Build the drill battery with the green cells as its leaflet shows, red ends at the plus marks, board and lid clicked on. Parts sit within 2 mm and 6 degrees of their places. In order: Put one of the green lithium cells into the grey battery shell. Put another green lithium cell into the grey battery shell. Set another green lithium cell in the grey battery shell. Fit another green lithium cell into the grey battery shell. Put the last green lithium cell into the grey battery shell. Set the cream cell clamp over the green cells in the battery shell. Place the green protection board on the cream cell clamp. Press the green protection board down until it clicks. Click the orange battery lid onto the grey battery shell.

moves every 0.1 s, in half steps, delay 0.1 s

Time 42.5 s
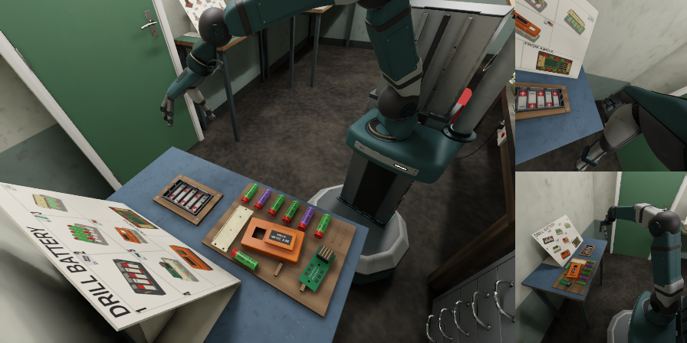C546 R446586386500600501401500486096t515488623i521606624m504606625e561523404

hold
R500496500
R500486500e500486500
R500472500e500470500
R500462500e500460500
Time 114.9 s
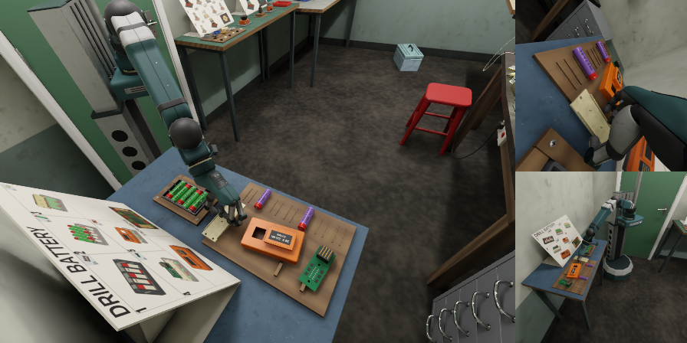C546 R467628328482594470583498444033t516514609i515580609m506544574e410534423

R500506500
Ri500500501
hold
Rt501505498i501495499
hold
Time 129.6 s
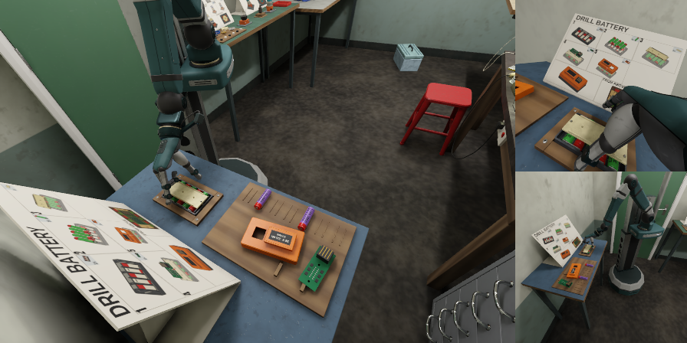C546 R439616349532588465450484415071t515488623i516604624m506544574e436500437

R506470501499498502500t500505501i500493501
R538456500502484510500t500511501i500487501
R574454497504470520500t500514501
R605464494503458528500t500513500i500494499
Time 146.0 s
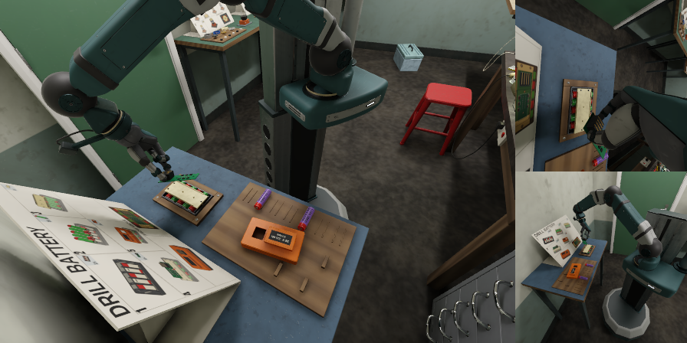C546 R434598346546579460503544590012t516528624i515565625m506545563e485512384

R493542521535544492500
R493542521536542493500
R493544519538540494500
R494544517535536496500
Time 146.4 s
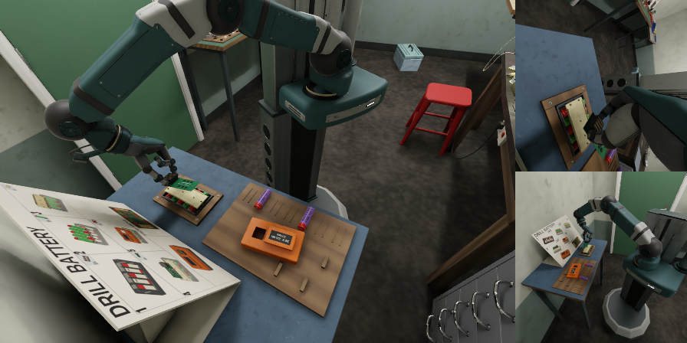C546 R432607351539586468536518591012t516528624i515565625m506545563e478524381

R497536512523522498500
R499524506510508498500
R499512502
R500504500
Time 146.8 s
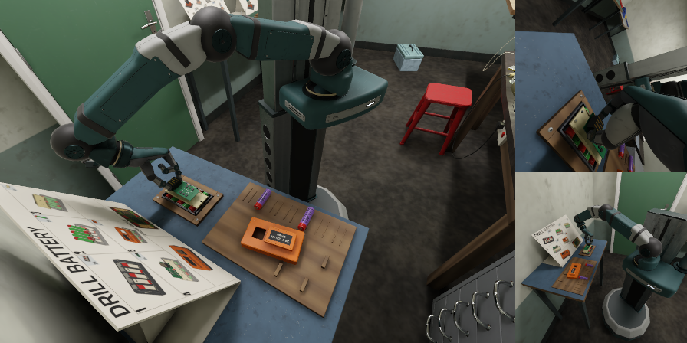C546 R431615354536590477552501585012t516528624i515565625m506545563e474535380

hold
hold
hold
hold
R498504499498498499500
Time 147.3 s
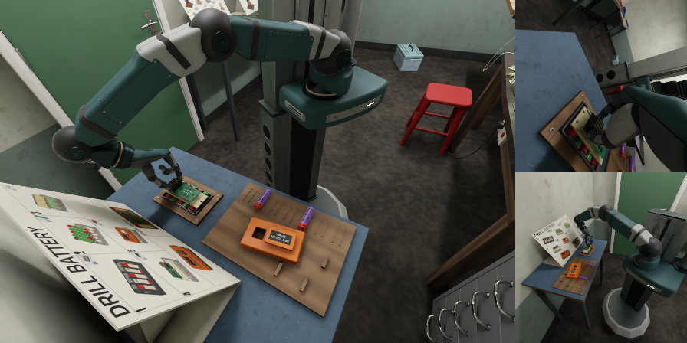C546 R431616354536590477552501585012t516528624i515565625m506545563e474535380

R498508499
R499508502498498499500
R499506502
R500504500
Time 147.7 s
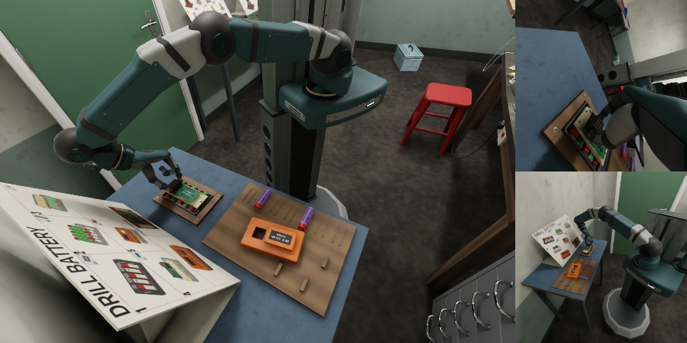C546 R431618354537590476551502586012t516528624i515565625m506545563e473537380

R500504500
R500504500
R500504500
R500504500
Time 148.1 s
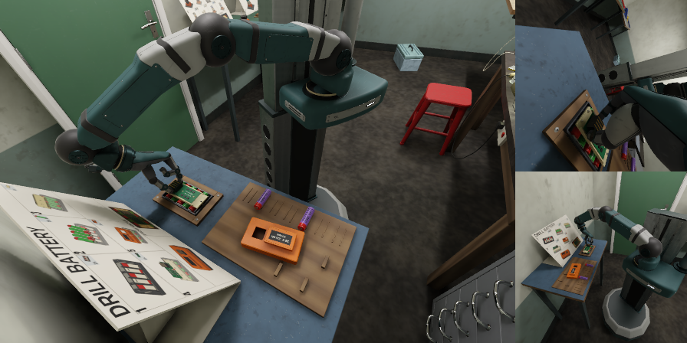C546 R431618354537590476551502586012t516528624i515565625m506545563e473537380

hold
R500504500
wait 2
Rt500508498i501492498
Rt501500500i500499500
Rt500498500i500502500
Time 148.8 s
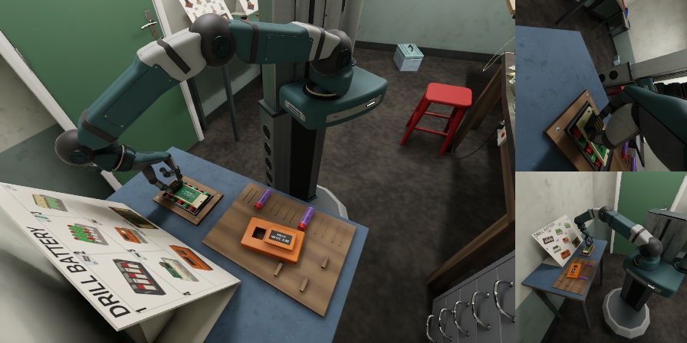C546 R431619354537590476551502586012t515528624i515565625m506545563e473537380

Rt500496500i500505500
Rt500493500i500509500m500500502
Ri500510500m500499507
R502502501t500497500i500510501m500499509
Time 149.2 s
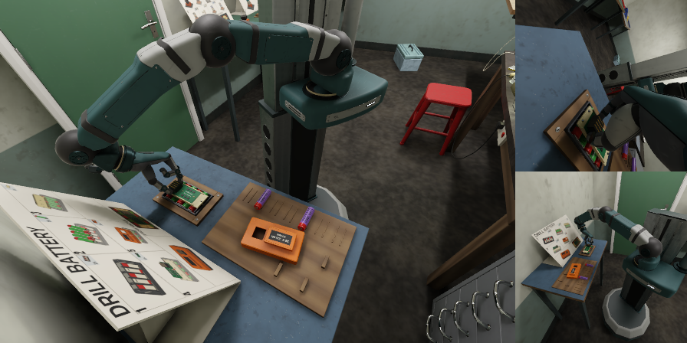C546 R431619354537590476551502586019t515522624i515568625m506545564e473538380

Ri500510501m500499507
R501496503i500511501m500500505
R501486503i500512501
R504480500501502503500t500513500i500503501m500500502
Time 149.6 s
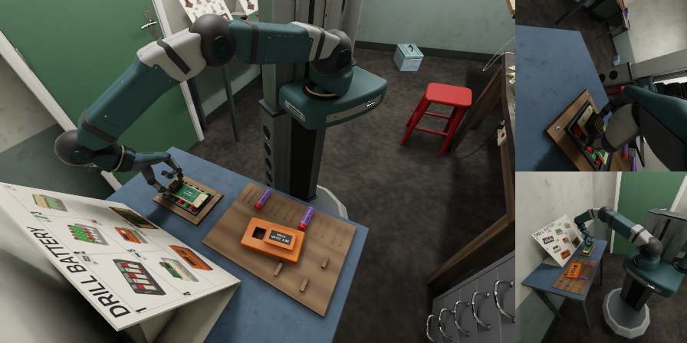C546 R431618354537590476551502586025t515520624i515576625m506543573e473537380

R510476493506506507500t500508499i500490499
R519482487510510511500t500504500i500496500
R527490484513514515500t500503500i500488500
R531496481517516517500t500501501i500490501
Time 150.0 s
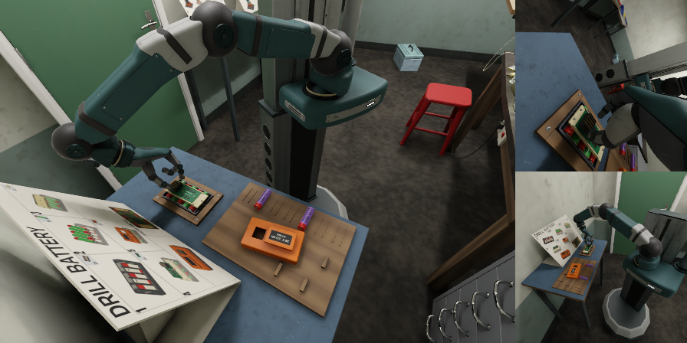C546 R433614352530593479556501583015t515528624i515573625m506543574e477529379

R531498481516518518500t500503500i500489500
R528502482512516517500t500504500
R524510487511514514500t500510498i501490497m500500499
R517516492507510508500t501519494i503481493m500500497
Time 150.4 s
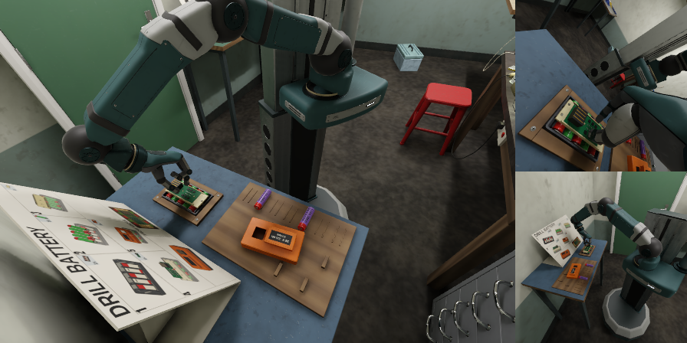C546 R439614349515598487566500575006t515531624i515561625m506543574e482523376

R506518496503504504500t500502499i500497499m499500500
R500518500t500494502i499507503m500500501
R500516500m500500502
R500514500
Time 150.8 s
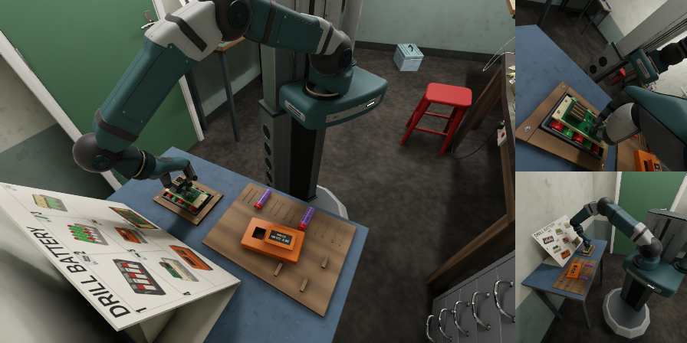C546 R441619348512599489568500573000t515535624i516557625m506543574e482524375

R500514500i500504501
R500520500i499505500
R500524500t500497501i499505501
R500526500i499505501
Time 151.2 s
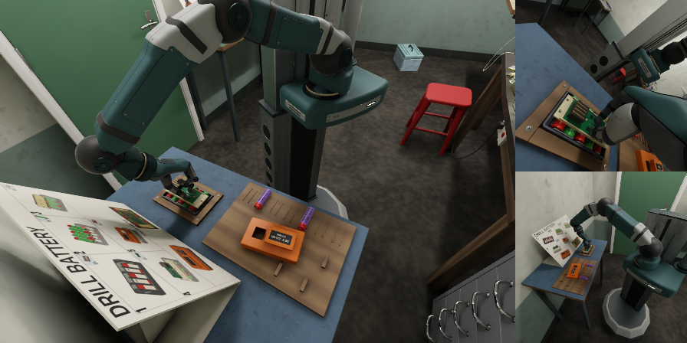C546 R441619348512599489568500573001t515535624i516558625m506543574e482525375

R500528500t500496501i499505502
R500530500i499506502
Rt500495501i499507502
R500524500
R500514500i499508502
R500500500t501495501i499509502
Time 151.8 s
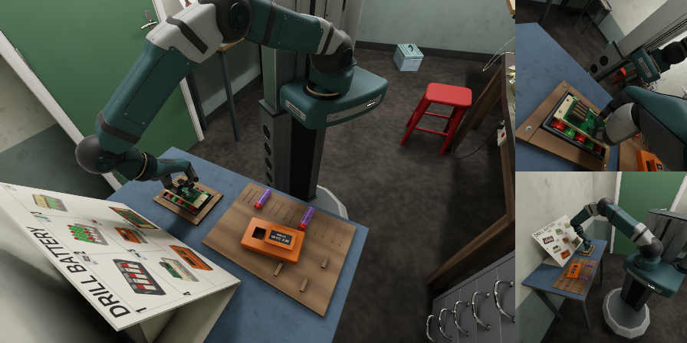C546 R441619348512599489568501573001t515534624i516558625m506543574e482525375

R500486500t501494501
R503468499i499507502
R503452499t500501500i500498500
R500460500t499503500i500495499
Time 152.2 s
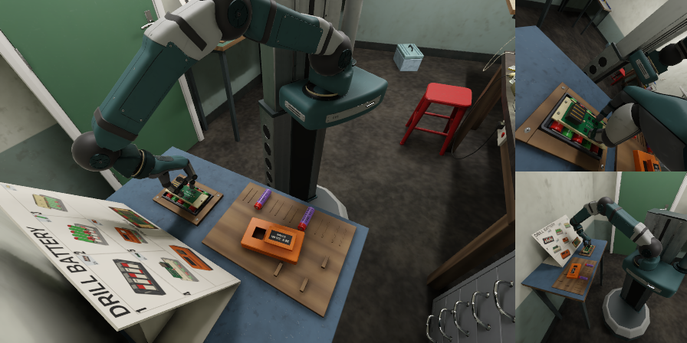C546 R441614348512599489568500573011t516529625i515567627m506543574e483521376

R500482500
hold
hold
hold
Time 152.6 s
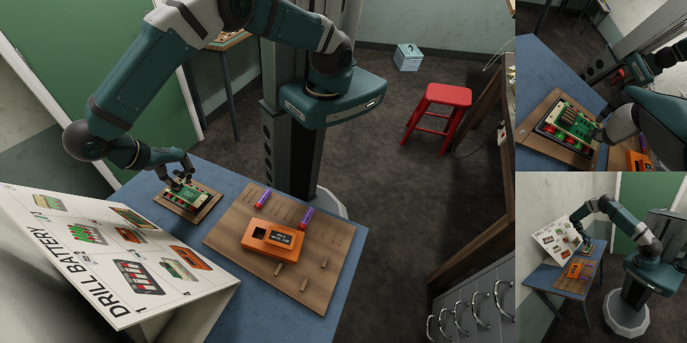C546 R441610348512599489568500573005t515532625i515562626m506543574e484520376

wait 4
R506500496494492499500t500489500i500511500
R513500491487482500500t500477500i499522500
R523498484475470502500t500467500i499533500
R529496480466456502500t500472499i500527499
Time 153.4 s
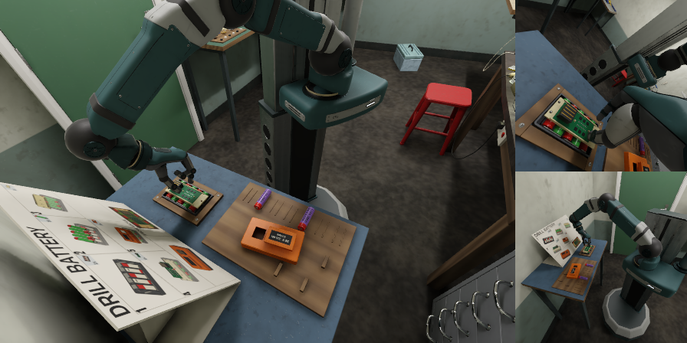C546 R443611346513598483561506579027t515518625i515577626m506543574e487515377

R533494478464450501500
R531494477466448502500
R531496477468448503500
R531496477469448505500
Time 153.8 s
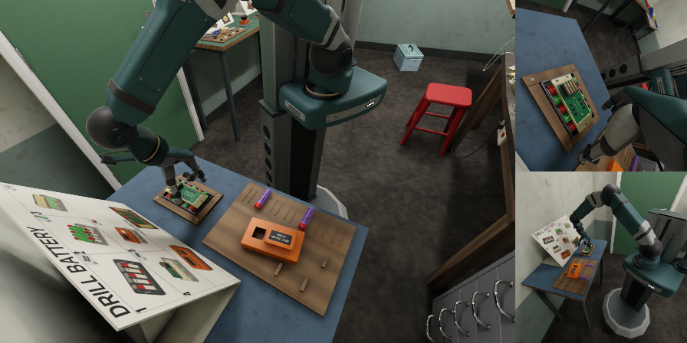C546 R450609340522591464527529592060t515495624i515598625m506543574e495505379

R531496477471446506500
R531496477472446507500
R529496476474446508500
R530496474476444509500
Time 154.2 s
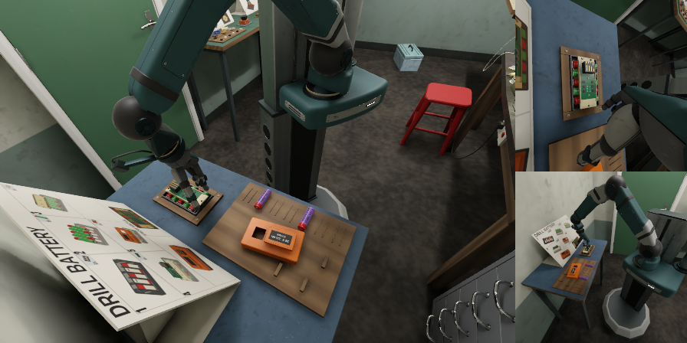C546 R457608334534583457488549586061t515495624i515598625m506543574e502498381

R530496474478444510500
R528496473480442510500
R529496476482442511500
R531496477481444513500
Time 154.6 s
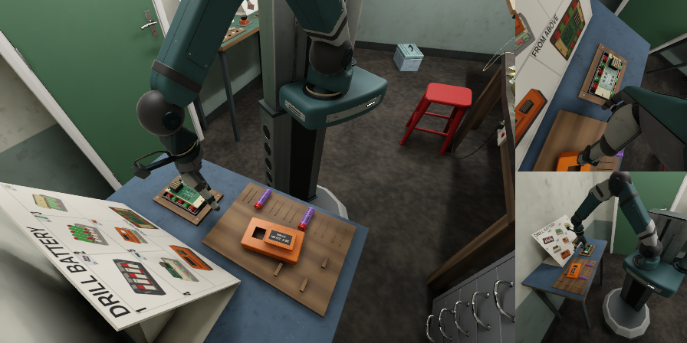C546 R463608329545580460454559567061t515495624i515598625m506543574e507495382

R533498478482444514500
R533500480484442515500
R533502480485442517500
R535502481487444518500
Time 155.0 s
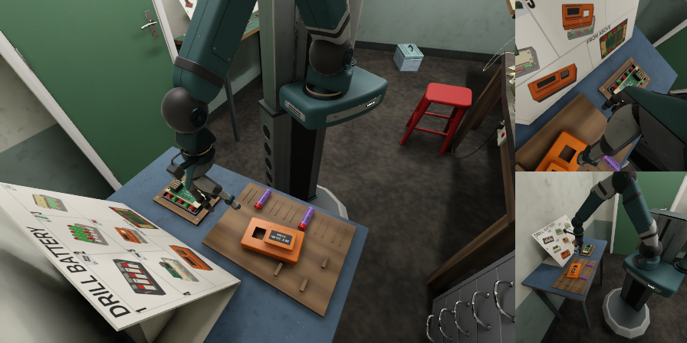C546 R471607324552581474423558527061t515495624i515598625m506543574e514491384

R537502482487444518500
R537502482488444521500
R538502480490444522500
R540502481490444522500
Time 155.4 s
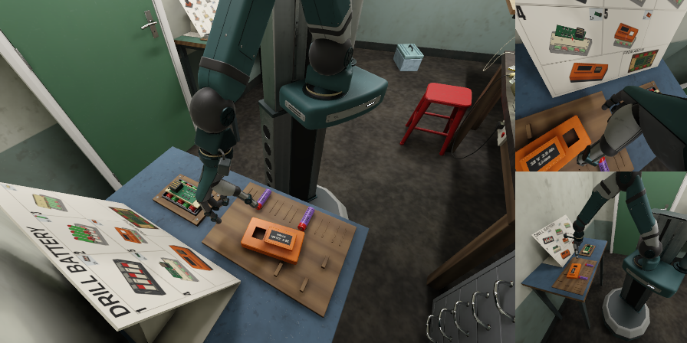C546 R478608321549586486413548491061t515495624i515598625m506543574e518489385

R539502483491444524500
R541502484491444524500
R542504482492446527500
R542504482492446527500
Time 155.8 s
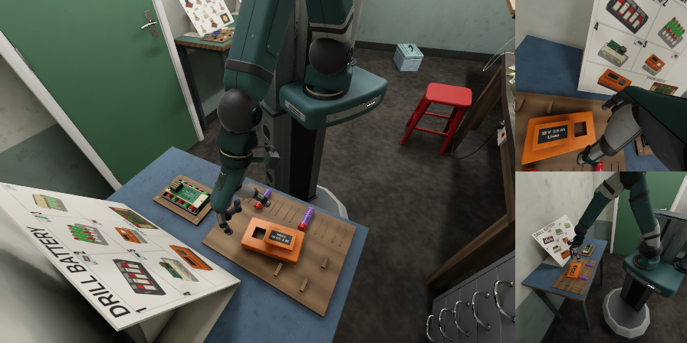C546 R486609318533594500420528446061t515495624i515598625m506543574e524486386

R543504483494446528500
R543502485493448530500
R540502486493450530500
R537504486494456528500
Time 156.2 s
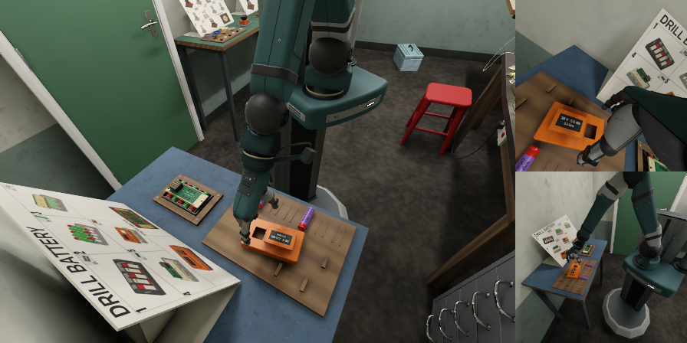C546 R494610314510599504445509417061t515495624i515598625m506543574e528485386

R529504489495468520500
R519502493497480512500
R511500496
R505500498499498502500
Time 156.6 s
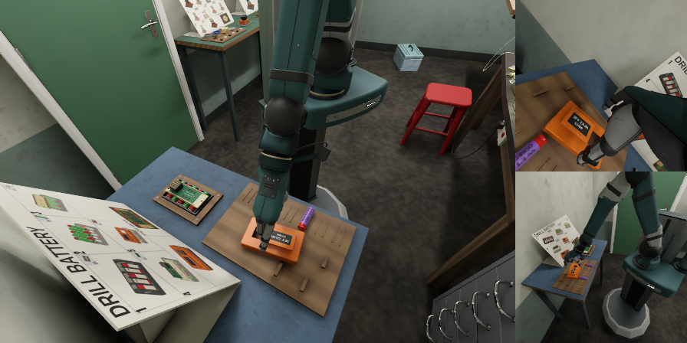C546 R498610312496600502463500407061t515495624i515598625m506543574e529485385

hold
hold
R500512500
R500526500
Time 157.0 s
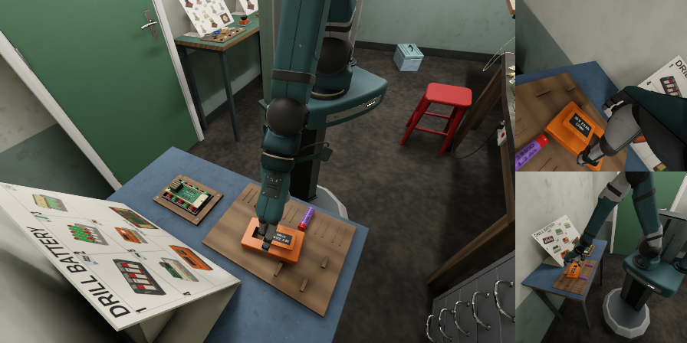C546 R499610312495600501464500407061t515495624i515598625m506543574e529485385

R500534500
R500538500
R500536500
R500530500501500498500
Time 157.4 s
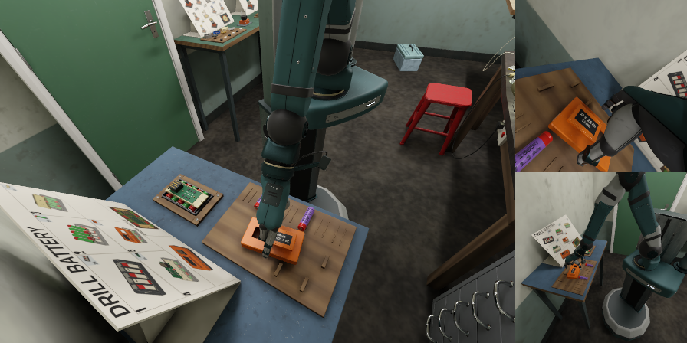C546 R499618312495600502464500407061t515495624i515598625m506543574e526489378

R500520500
R501514503500500500500
R501510503
R500506500
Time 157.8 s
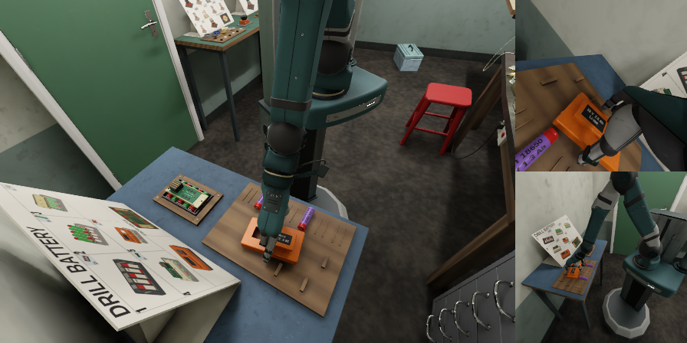C546 R499622312496600502463500407061t515495624i515598625m506543574e525491376

hold
hold
Rt500506500i500494500
hold
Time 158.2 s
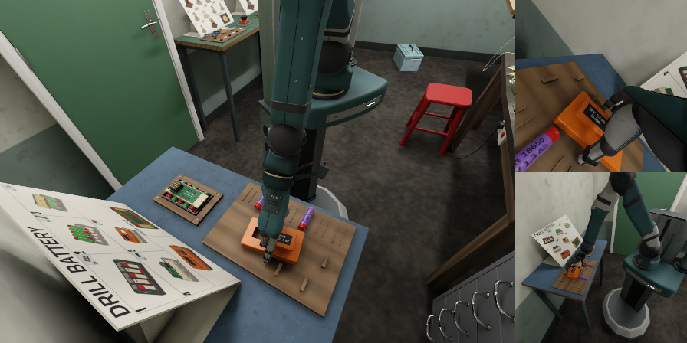C546 R499623312496600502463500407061t515495624i515598625m506543574e525491375

Rt500506500i500494500
Rt500506500i500494500
Rt500506500i500494500
Rt500506500i500499500
Rt500507501i500493501m500500499
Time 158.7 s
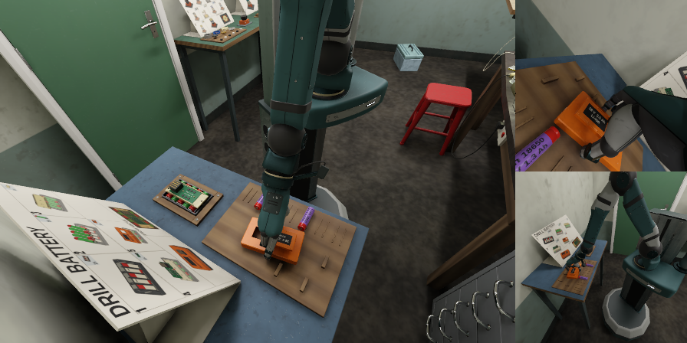C546 R499623312496600502463500407048t515503624i515590625m506543574e525491375

Rt501514500i501485500m500500497
Rt501519499i501478499
Rt501519499m500500497
Rt501520499m500500497
Rm500500497
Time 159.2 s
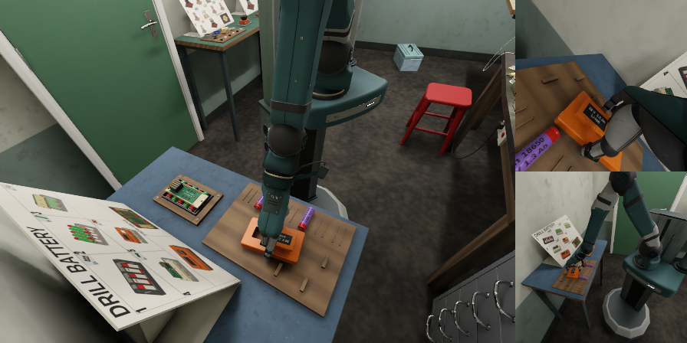C546 R499623312496600502463500407047t515504624i515589625m506543571e525491375

Rm500500497
hold
R500490500m500500497
R497476501
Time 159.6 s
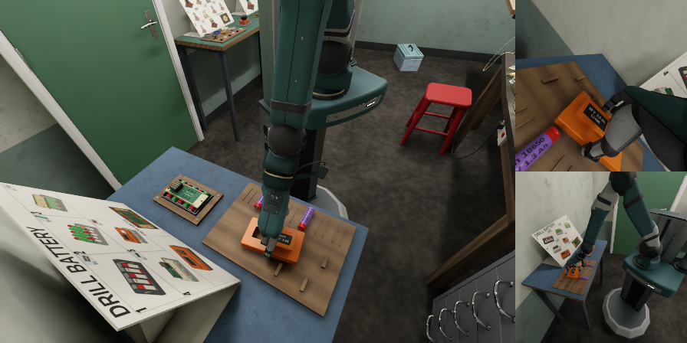C546 R499623312496600502463500407047t515504624i515589625m506544567e525491376

R487456505500504500500t500520499m500500497
R471444511500508500500
R452446517500512500500
R439458522500516500500m500501498
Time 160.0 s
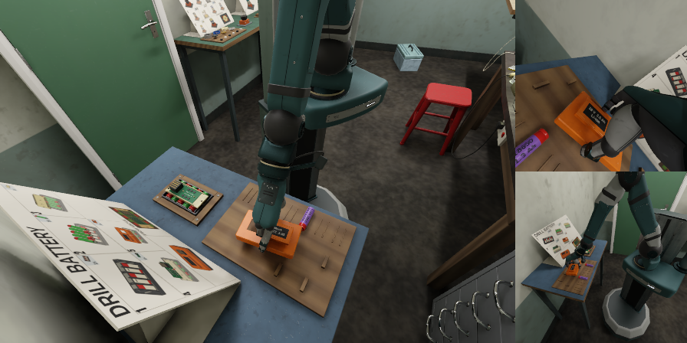C546 R494613314496600502460500408047t515504624i515589625m506544564e527486385

R447472519500514500500
R464484512500508500500
R481492507502504501500
hold
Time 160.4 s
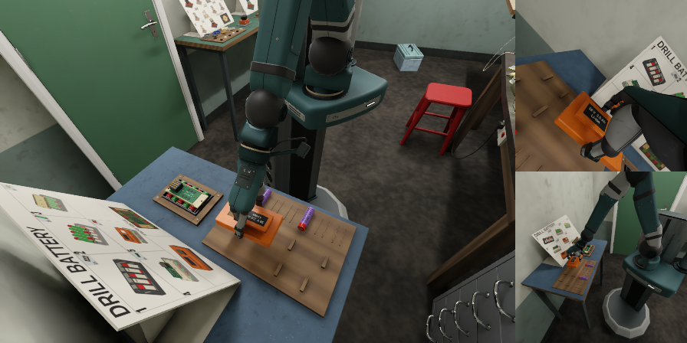C546 R485608317496600502452500412047t515504624i515589625m506545562e526485389

hold
hold
hold
B493500500
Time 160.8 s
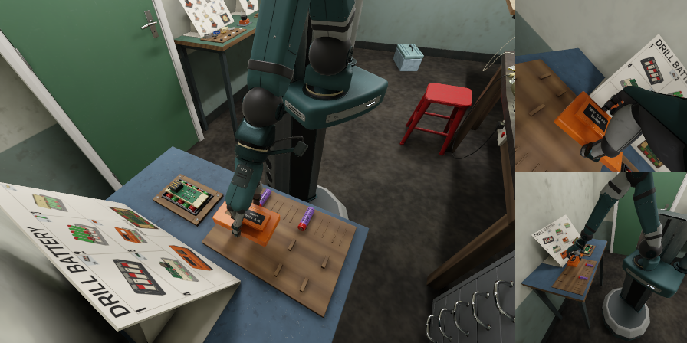C546 R485608318496600503452500412047t515504624i515589625m506545562e526485389

B481500500
B467500499
B456500499
B448500499
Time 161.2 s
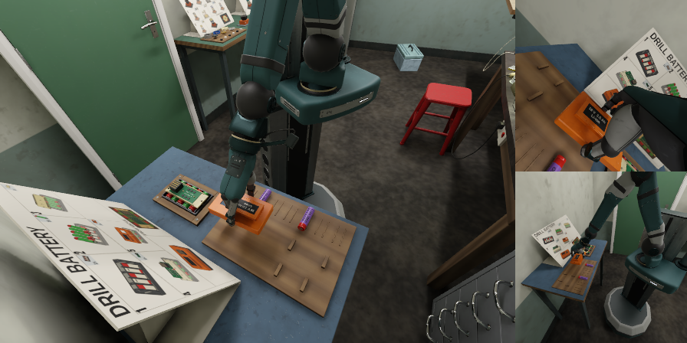C546 R479608329496600503452501412047t515504624i515589625m506545562e520485400

B442500499
B439500498
B439500499
B443500499
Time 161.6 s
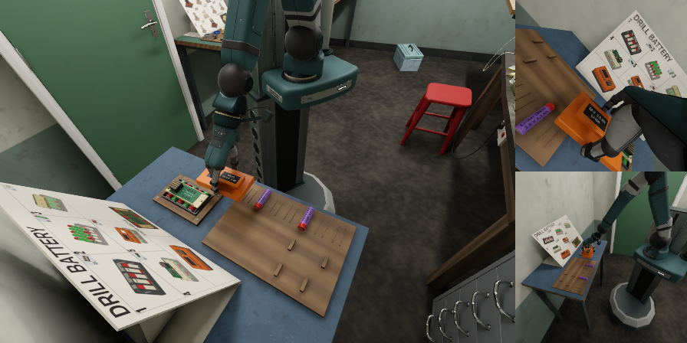C546 R468607350496600503452500413047t515504624i515589625m506545562e511485418

B450500499
B460500499
B471500499
B484500500
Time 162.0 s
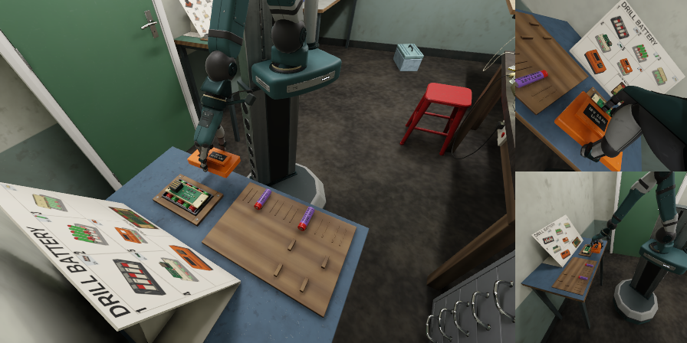C546 R459607368496600502451500413047t515504624i515589625m506545562e502485437

hold
hold
hold
hold
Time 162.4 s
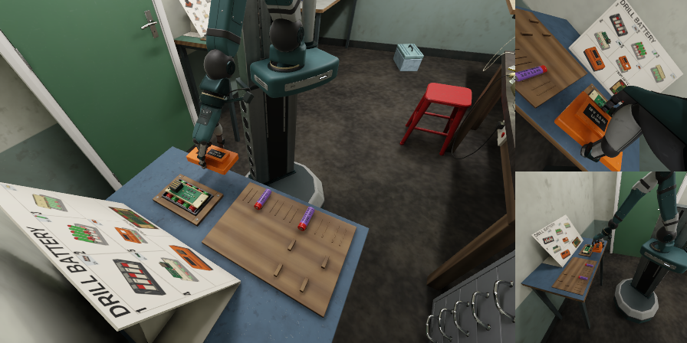C546 R458608370496600503451501413047t515504624i515589625m506545562e500485441

R487502485
R470504464500502500500
R447510438500504500500
R429512420498506499500
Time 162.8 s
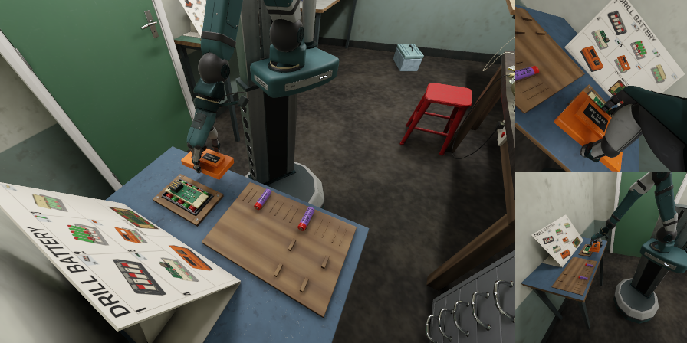C546 R452609363496600503450501413047t515504624i515589625m506545562e496488435

R429520420
R443528434500504500500
R467530462
R488524488
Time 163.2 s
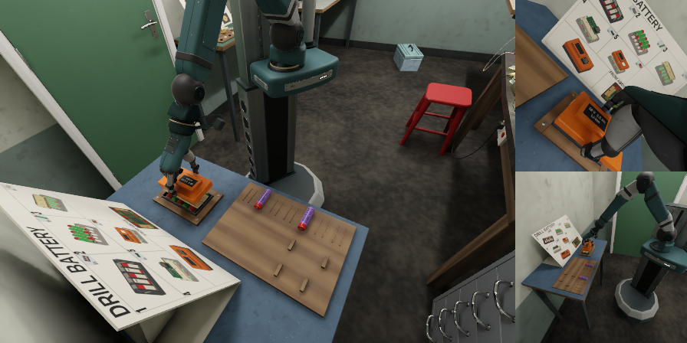C546 R440613350498600503448502415047t515504624i515589625m506545562e489496426

R498512499
hold
hold
R500500500
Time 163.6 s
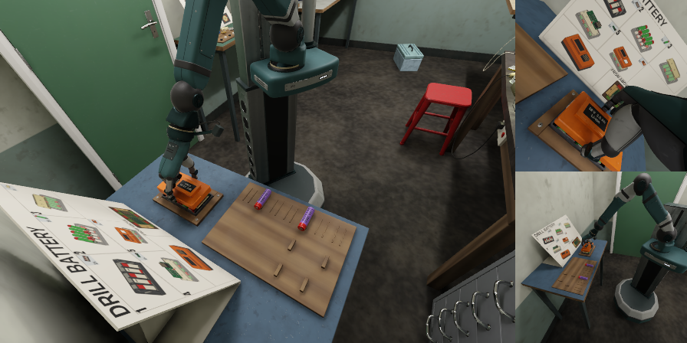C546 R439616349497600503448501415047t515504624i515589625m506545562e487499424

hold
R501506498
R501510498
R501508498
R499504497
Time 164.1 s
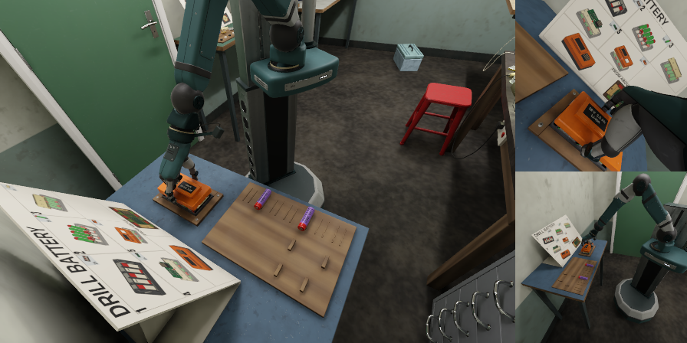C546 R439617349497600503448501415047t515504624i515589625m506545562e486500423

R501502498
R504502502500500500500
R503502504
R501502503
